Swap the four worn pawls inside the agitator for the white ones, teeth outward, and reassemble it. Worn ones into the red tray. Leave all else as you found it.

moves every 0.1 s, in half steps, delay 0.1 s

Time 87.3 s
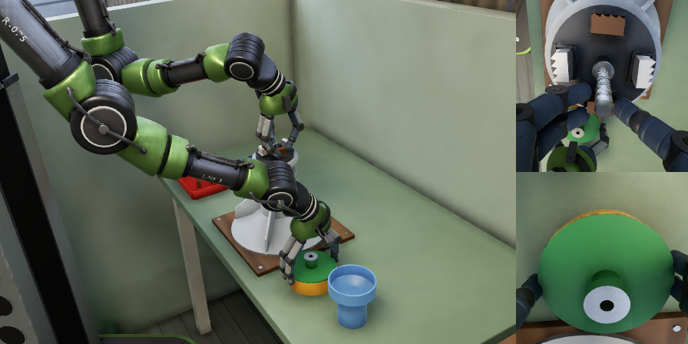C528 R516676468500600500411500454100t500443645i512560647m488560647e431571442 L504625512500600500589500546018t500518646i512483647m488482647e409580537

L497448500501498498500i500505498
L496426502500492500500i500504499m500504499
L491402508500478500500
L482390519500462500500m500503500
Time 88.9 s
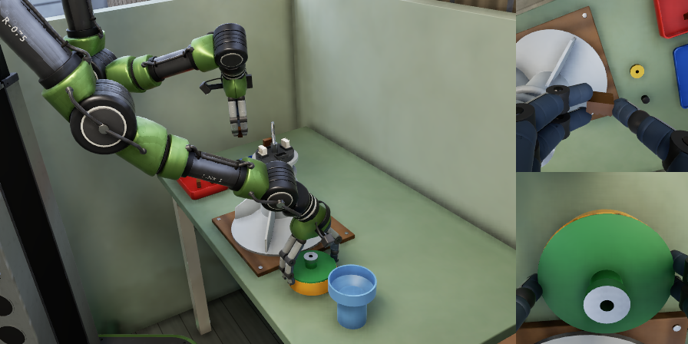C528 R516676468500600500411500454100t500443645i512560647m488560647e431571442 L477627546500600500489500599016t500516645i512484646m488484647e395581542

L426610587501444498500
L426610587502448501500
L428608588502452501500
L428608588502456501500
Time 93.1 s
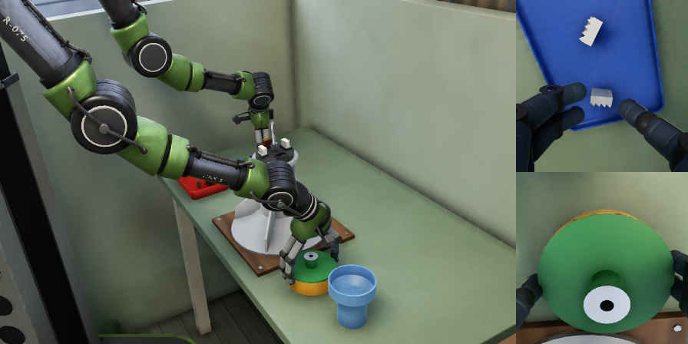C528 R516676468500600500411500454100t500443645i512560647m488560647e431571442 L491674611499600500489500599028t500523645i512479647m488478647e426576556

Rt500519501i500484501m500484501
hold
hold
hold
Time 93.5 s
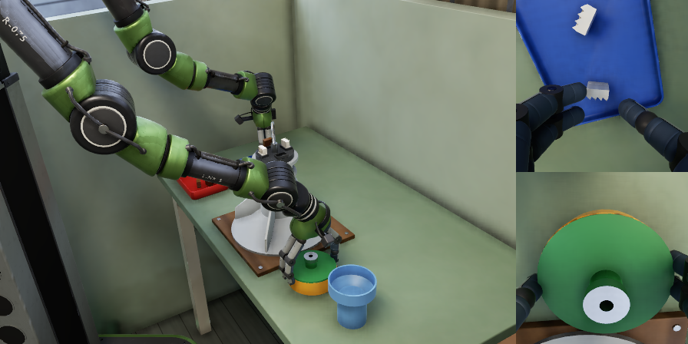C528 R516676468500600500411500454100t500443645i512560646m488560646e431571442 L492674612500600500490500599028t500523645i512479647m488478647e428575558

L498510496
L498522496
L498530496
L500530497
L498522496
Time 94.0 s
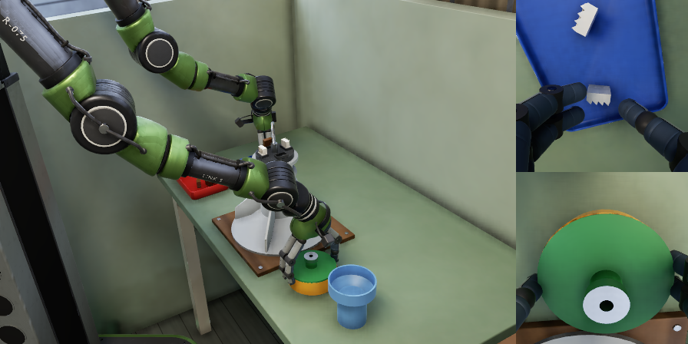C528 R516676468500600500411500454100t500443645i512560646m488560646e431571442 L492677612500600500490500599028t500523645i512479647m488478647e430574559

hold
hold
hold
hold
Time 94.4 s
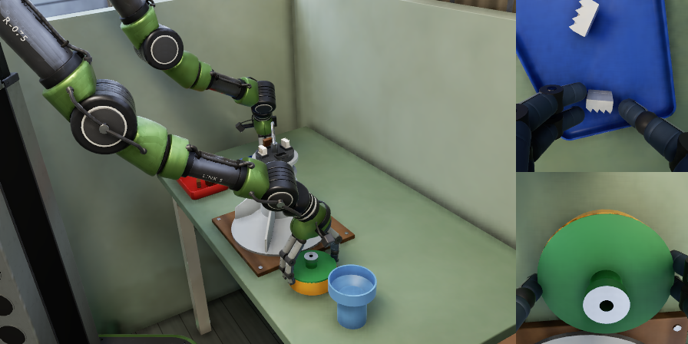C528 R516676468500600500411500454100t500443645i512560646m488560646e431571442 L492680611500600500490500599028t500523645i512479647m488478647e432573560

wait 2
Lt500496501i500505500m500505500
hold
Lt500496500i500505500m500505500
Lt500497500i500502500m500502500
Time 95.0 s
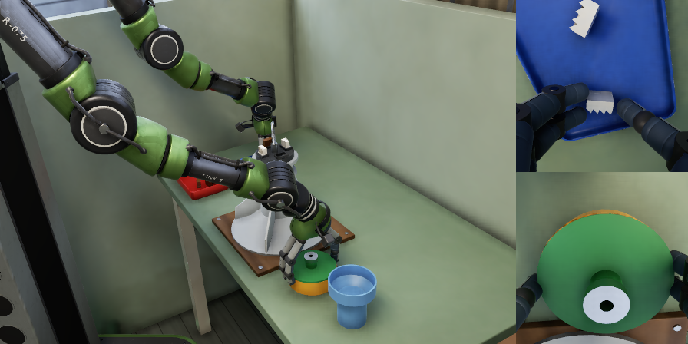C528 R516676468500600500411500454100t500443645i512560646m488560646e431571442 L492680611500600500490500599022t500521646i512482647m488481647e432573560

Lt500495498i500503499m500503499
Li500503499m500503499
L498490499t500497499
L498476499i500504499
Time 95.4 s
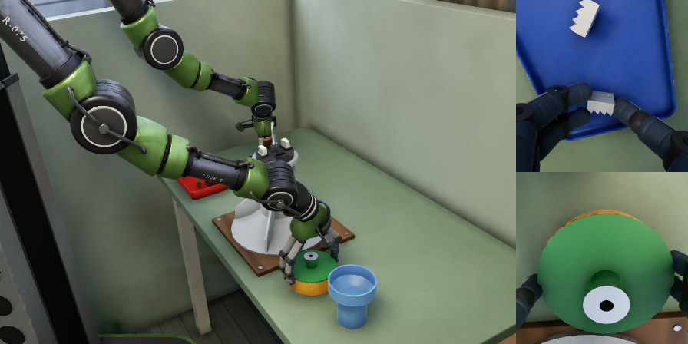C528 R516676468500600500411500454100t500443645i512560646m488560646e431571442 L492680611500600500490500599017t500517645i512483647m488484646e432573560

L499454494500504500500
L504430485500510500500
L517410462500518503500t500497499i500503499
L532398434503528505500
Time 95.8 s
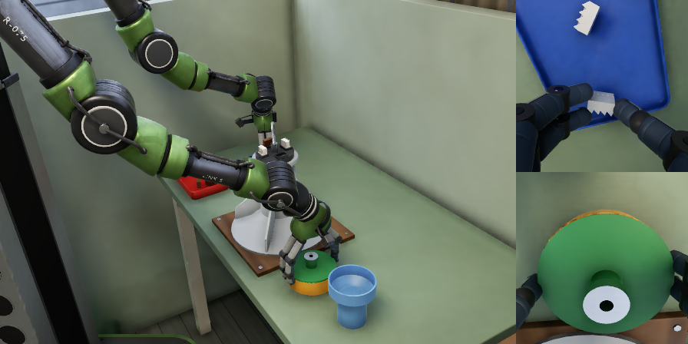C528 R516676468500600500411500454100t500443645i512560646m488560646e431571442 L492675611500600500492500600016t500518645i512484647m488484646e428575557

L544396405505534507500t500496499i500504499
L552400386505538507500m500502499
L555406375504538508500m500503499
L557412369502538507500
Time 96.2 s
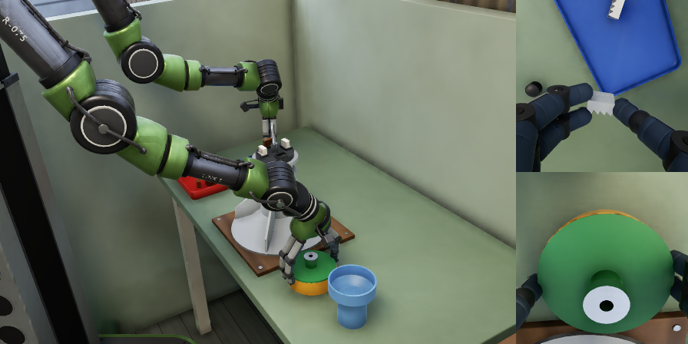C528 R516676468500600500411500454100t500443645i512560646m488560646e431571442 L499659599497600503508497600016t500517645i512484647m488484646e422578550

L557418367503538505500
L555422363503538505500
L553424361505538507500
L552426360505538507500
